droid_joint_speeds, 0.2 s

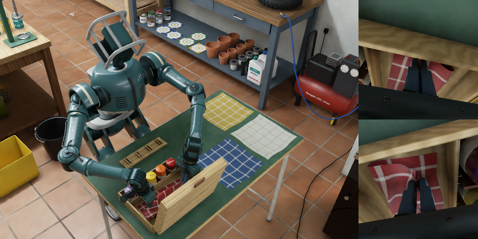R joints 78 44 -79 77 -89 83 -59, 549 -246 26, 1 21 -98, -100 0 -1, 8. L joints 92 1 -107 52 -66 66 -43, 565 -53 26, 0 -27 -96, 100 1 0, 2. Torso joints 265. Base. Camera 1345 -798 1333, -56 51 -65, 68 74 0

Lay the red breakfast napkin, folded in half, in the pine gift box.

[0.05, -0.01, 0.02, -0.02, 0.02, 0.06, 0.00, 0.96, 0.04, 0.01, 0.02, 0.02, 0.01, 0.04, 0.01, 1.00, 0.000, 0.000, 0.000, 0.00]
